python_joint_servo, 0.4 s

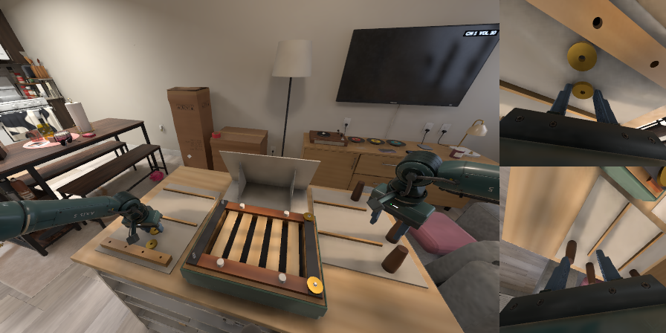R joints 116 68 -123 108 -93 80 -83, 438 -382 191, 7 -14 -99, 86 51 -1, 50. L joints 87 52 -121 76 -94 41 -149, 557 386 23, 30 1 -95, -3 100 0, 41. Torso joints 411. Base. Camera 119 1 582, 86 1 -52, 1 -100 0
right.servo_j([2.022, 1.190, -2.152, 1.878, -1.618, 1.395, -1.450])
right.gripper.move(0.050)
left.servo_j([1.510, 0.908, -2.113, 1.324, -1.637, 0.716, -2.597])
left.gripper.move(0.041)
torso.move(0.411)
base.move(0.000, 0.000, 0.000)

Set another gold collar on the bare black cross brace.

left.servo_j([1.509, 0.905, -2.111, 1.318, -1.627, 0.724, -2.606])
left.gripper.move(0.000)
